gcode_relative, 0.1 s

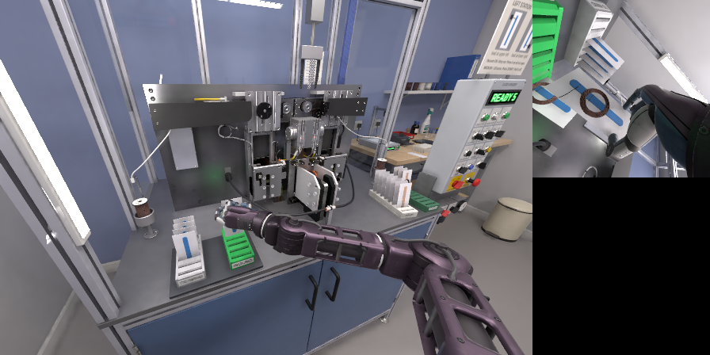R 587 -94 194, 100 1 1, -1 100 0, 31, tips 13 10 94, 13 69 95, 5 37 53, -8 36 48, -18 35 43. Base. Head -20 26. Camera 137 -34 497, 85 -31 -44, -34 -94 0

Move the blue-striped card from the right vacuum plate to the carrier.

G91 G1 X12.4 Y-0.8 Z-6.7 A0.0 B-0.1 C0.1 S16.5
